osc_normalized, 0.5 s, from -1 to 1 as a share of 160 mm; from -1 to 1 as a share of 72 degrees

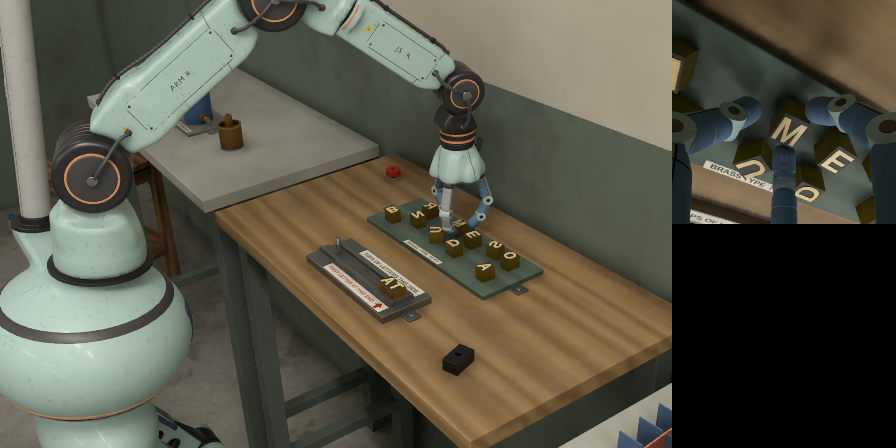R 536 -184 35, -1 0 -100, -1 -100 0, 36, tips 0 -26 147, 22 13 147, -22 13 147. Base. Camera -289 -1203 756, 43 76 -48, 85 -53 -8

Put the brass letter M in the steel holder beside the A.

[0.000, 0.000, 0.000, 0.000, 0.000, 0.000, 0.68, 0.000, 0.054, -0.003, -0.033, -0.019, -0.001, 0.034, -0.016, 0.001, 0.000, 0.000, 0.000]
